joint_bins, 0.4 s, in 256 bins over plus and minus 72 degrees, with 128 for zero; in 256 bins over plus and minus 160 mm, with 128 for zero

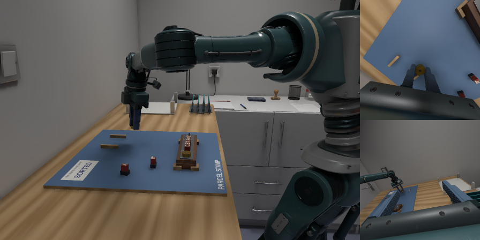R joints 26 18 -20 139 -126 62 1, 400 -2 318, 49 87 -7, 87 -49 -4, 110. L joints 59 90 -69 99 -96 77 -80, 384 524 84, 8 6 -99, -100 0 -8, 24. Torso joints 456. Base. Camera -451 830 363, 83 -48 -29, -50 -87 1

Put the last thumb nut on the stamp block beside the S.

128 128 128 128 128 128 128 255 126 138 127 154 117 120 176 47 128 128 128 128
